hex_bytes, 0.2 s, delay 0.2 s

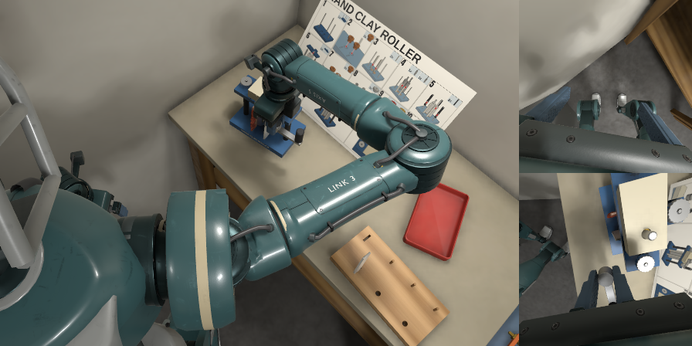R 59 816 530, 0 100 0, 59 0 81, 23. L -349 959 378, 2 98 17, 99 1 -13, 110. Base. Camera 981, 3 89 45, 100 -3 0

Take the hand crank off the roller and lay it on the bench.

779731A1E800800800D72800800800800800800000800800800
